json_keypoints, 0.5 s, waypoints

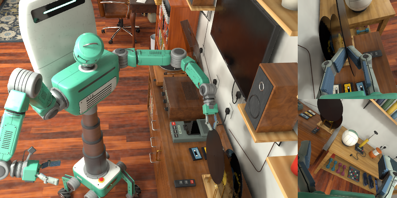R 386 -512 550, 70 67 -26, 71 -60 37, 116. L 722 236 399, 53 -55 -64, -73 -68 -2, 3. Base. Camera 1052 -878 1555, -43 62 -66, 81 59 4
{"right": {"points": [302.3, -592.2, 581.7, 338.1, -471.4, 525.4, 434.5, -553.2, 575.4]}, "left": {"points": [658.1, 301.8, 476.1, 713.8, 228.1, 398.7, 730.4, 243.5, 399.2]}, "base": [0.0, 0.0, 0.000]}

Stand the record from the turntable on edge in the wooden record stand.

{"right": {"points": [302.0, -592.2, 582.0, 337.8, -471.5, 525.6, 434.2, -553.3, 575.7]}, "left": {"points": [682.9, 324.2, 472.3, 738.8, 249.8, 395.7, 753.6, 263.6, 395.9]}, "base": [0.1, 0.2, 0.000]}
